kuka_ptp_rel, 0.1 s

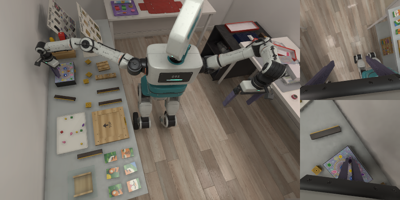R joints 70 122 -114 35 -49 77 -58, -125 -809 85, 0 0 -100, -59 -81 0, 12. L joints -18 140 49 88 139 -106 35, 379 276 425, 0 0 -100, 0 -100 0, 128. Torso joints 309. Base. Camera 748 -304 1121, -50 15 -85, 11 99 10

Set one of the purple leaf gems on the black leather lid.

R: PTP_REL {A1 0.82, A2 -0.18, A3 -0.79, A4 -0.08, A5 -0.10, A6 -0.40, A7 0.00}
R: GRIP(10.5)
